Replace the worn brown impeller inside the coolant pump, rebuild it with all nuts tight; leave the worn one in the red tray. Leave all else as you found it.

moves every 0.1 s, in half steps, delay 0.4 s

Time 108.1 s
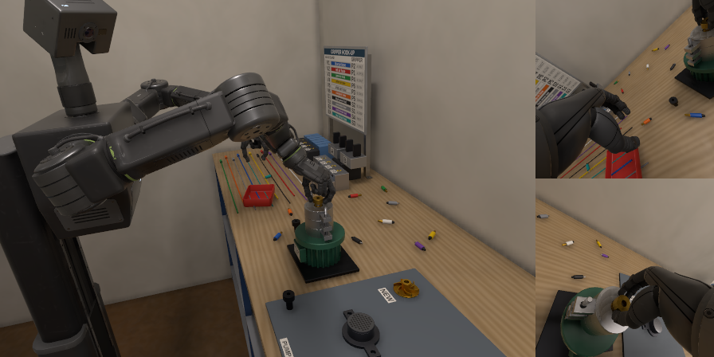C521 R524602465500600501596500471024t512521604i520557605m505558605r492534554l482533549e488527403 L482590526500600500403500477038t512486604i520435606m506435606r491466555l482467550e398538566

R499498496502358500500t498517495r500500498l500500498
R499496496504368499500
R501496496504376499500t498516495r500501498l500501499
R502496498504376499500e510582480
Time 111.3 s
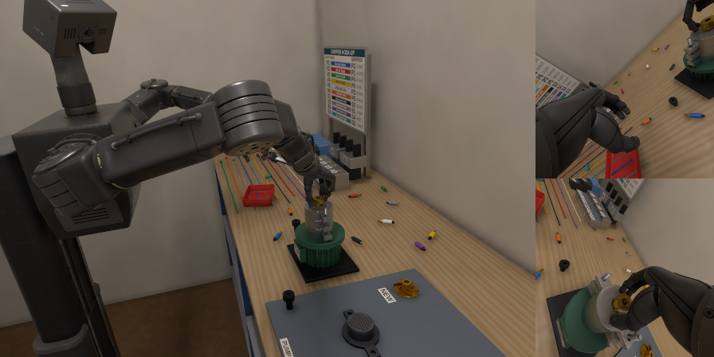C521 R524602464498600499578503563037t513514605i520564605m505564605r492534552l482533547e490527382 L482590526500600500403500477038t512486604i520435606m506435606r491466555l482467550e398538566

R498498498498530498500t501508498i499500500m500500499r500500498l500500499
R497498496498460498500t502514496i499497499m499495497l500500498
R499498494500406500500t502515496i499495498m499493497r500500497e515506420
R499498494500372500500t502517495i499492498m500490497l501500498
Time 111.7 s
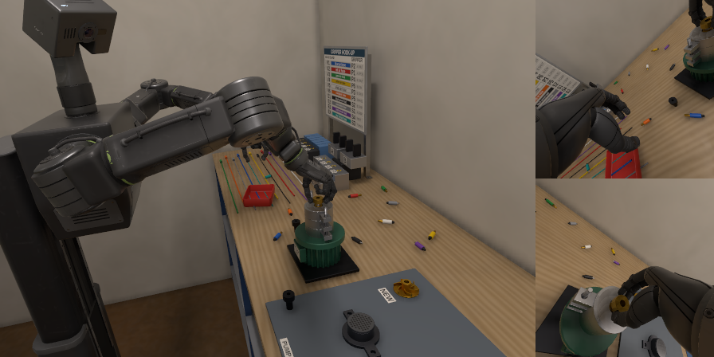C521 R524602465499600501599501487024t512520605i520557605m505556605r492534556l482533550e489528398 L482590526500600500403500477038t512486604i520435606m506435606r491466555l482467550e398538566

R499498494500358500500r500500498l501500498
R499498494502356500500t499516495r500500498e505514403
R499498494502360500500t498516495i500494498r500500498l500500498
R499498496502368500500r500500498
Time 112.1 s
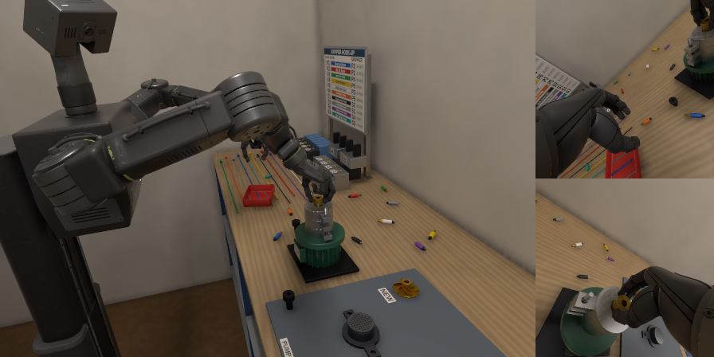C521 R524602465499600500600501500021t514523604i519556604m505557604r492534553l482533548e490527393 L482590526500600500403500477038t512486604i520435606m506435606r491466555l482467550e398537566

R502498498504378499500t498516495r500500498l500500498
R502496498504380499500
R502498498504374499500
R502498498504364501500r500501499l500501499
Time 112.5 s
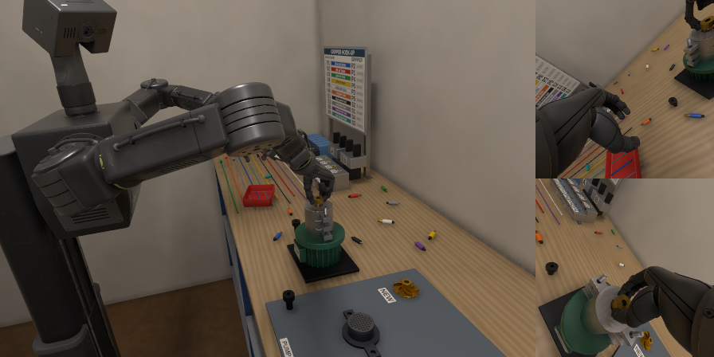C521 R524602465498600498570502572020t514524604i520555605m506557605r492533551l482533546e490529380 L482590526500600500403500477038t512486604i520435606m506435606r491466555l482467550e398538566

R502498498507358503500
R500496498507374505500
R498492498507416505500
R498490498t498515495r500501499l500501499
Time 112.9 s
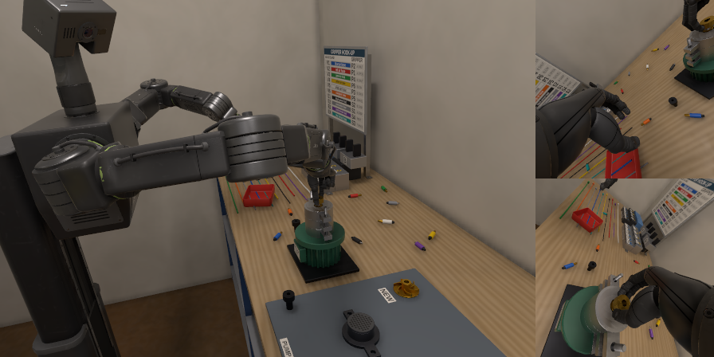C521 R524602465500600497518503598020t513523604i520555604m506557605r492533549l482533544e492540377 L482590525500600500403500477038t512486604i520435606m506435606r491466555l482467550e398538566

R498492498502484502500
R498494498
hold
Rm499490496r499501499
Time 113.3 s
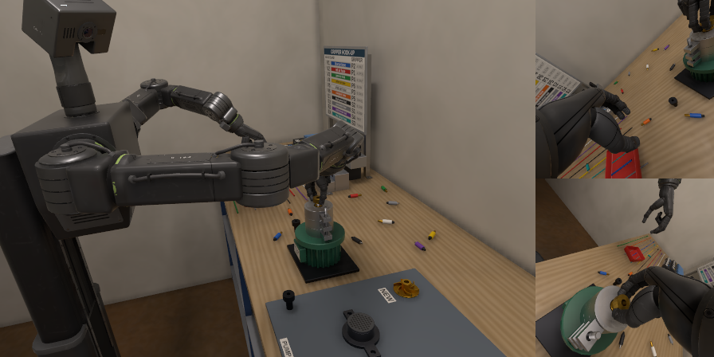C521 R524602464500600499451501587020t513523604i520555604m506557605r492534548l482534543e493552388 L482590526500600500403500477038t512486604i520435606m506435606r491466555l482467550e398538566

hold
hold
R498488498
R498476498
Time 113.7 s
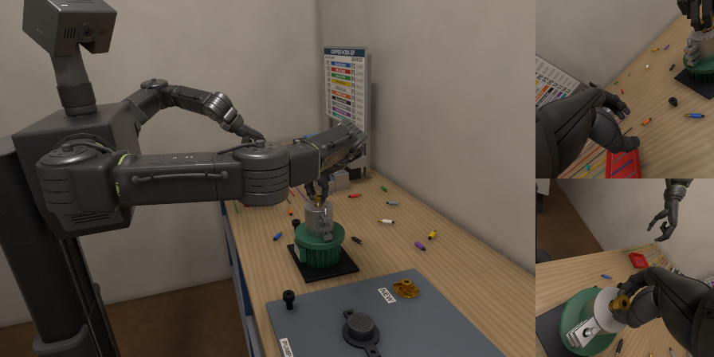C521 R524601464500600500445500583020t512523604i520555604m506557605r492535547l482535543e493552390 L482590525500600500403500477038t512486604i520435606m506435606r491466555l482467550e398538566

R498468490500504498500e499478484
R495466476500510498500e502476467
R493470453502518498500e501476433
R490480431502524500500
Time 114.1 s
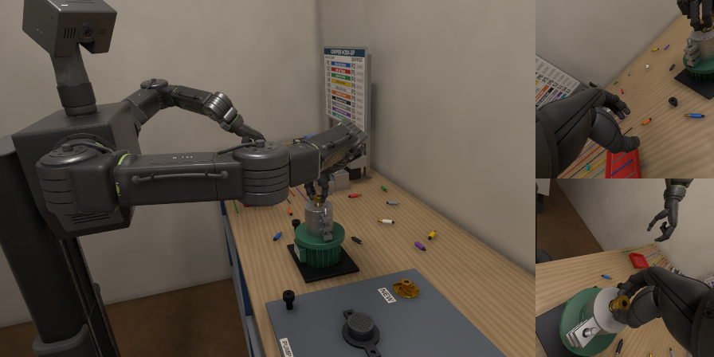C521 R524600464500600500445500583020t512523604i520555604m505557605r491536547l482535543e493551390 L482590526500600500403500477038t512486604i520435606m506435606r491466555l482467550e398538566

R490488416502528500500t502516496i499495499
R488496411500530500500
R489502413500532500500
R489506413500530498500e472496401
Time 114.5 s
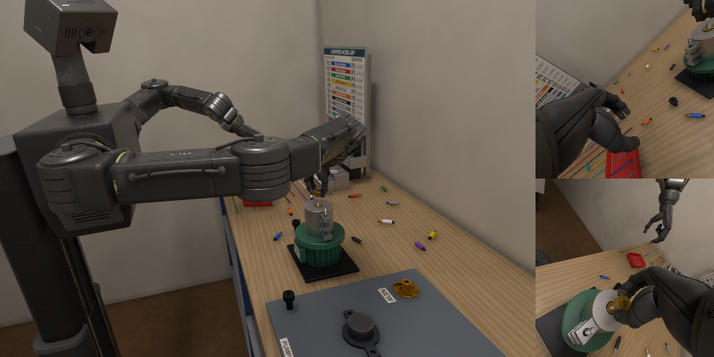C521 R524596462501600500449501586020t511523604i520555604m505557605r491536547l482535543e493548385 L482590526500600500403500477038t512486604i520435606m506435606r491466555l482467550e398538566

R490516416500530498500e470498410
R490526418500530498500e467500417
R491538424502530500500e467506425
R490550431502530500500
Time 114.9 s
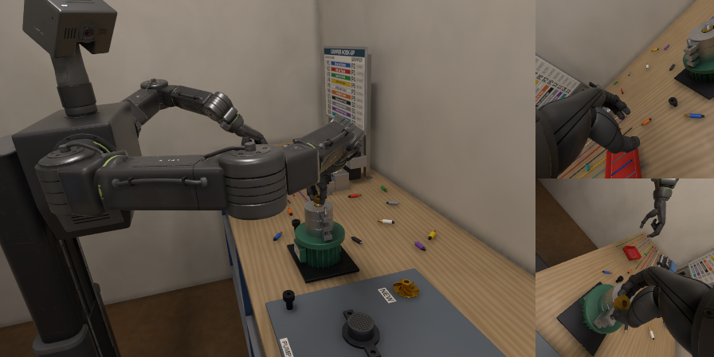C521 R522595448501600500464500593020t512523604i520555605m505557605r491536547l482535543e490547367 L482590525500600500403500477038t512486604i520435606m506435606r491466555l482467550e398538566

R492560438500530500500
R492566449500530498500
R494572458500530498500
R493576465500530498500
